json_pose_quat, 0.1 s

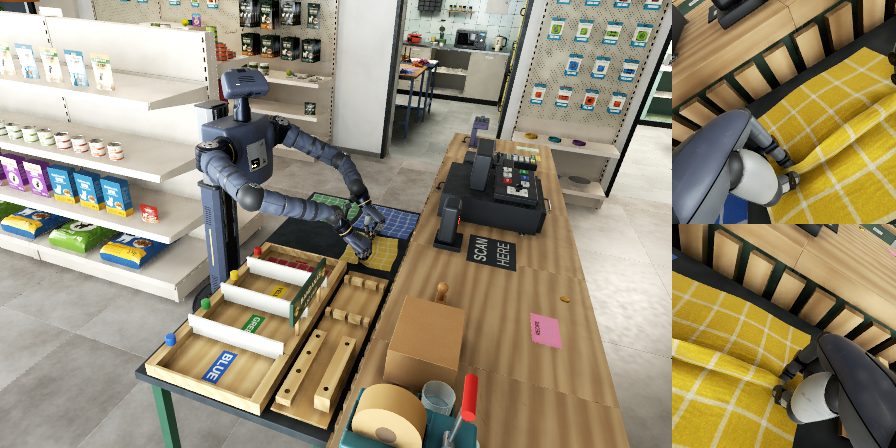R 667 -87 13, -2 19 -98, 99 12 1, 0, tips 16 44 121, 16 58 124, 7 45 63, -10 43 56, -22 42 51. L 641 78 15, 2 -18 -98, -99 -12 1, 0, tips 15 -32 124, 17 -46 124, 7 -45 62, -10 -43 56, -22 -42 51. Base. Camera 1179 -1388 929, -38 79 -49, 88 46 5
{"right": {"position": [0.667, -0.087, 0.013], "rotation": [0.070, -0.661, -0.744, -0.066], "gripper": 0.000, "thumb": [0.016, 0.044, 0.121], "index": [0.016, 0.058, 0.124], "middle": [0.007, 0.045, 0.063], "ring": [-0.010, 0.043, 0.056], "little": [-0.022, 0.042, 0.051]}, "left": {"position": [0.641, 0.078, 0.015], "rotation": [0.063, 0.744, -0.662, 0.067], "gripper": 0.000, "thumb": [0.015, -0.032, 0.124], "index": [0.017, -0.046, 0.124], "middle": [0.007, -0.045, 0.062], "ring": [-0.010, -0.043, 0.056], "little": [-0.022, -0.042, 0.051]}, "base": [0.000, 0.000, 0.000]}

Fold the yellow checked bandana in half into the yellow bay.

{"right": {"position": [0.668, -0.087, 0.011], "rotation": [0.071, -0.662, -0.743, -0.064], "thumb": [0.017, 0.057, 0.116], "index": [0.019, 0.045, 0.118]}, "left": {"position": [0.642, 0.079, 0.011], "rotation": [0.062, 0.745, -0.661, 0.065], "thumb": [0.018, -0.055, 0.116], "index": [0.021, -0.027, 0.114], "middle": [0.007, -0.045, 0.063], "ring": [-0.011, -0.043, 0.056], "little": [-0.021, -0.042, 0.051]}}
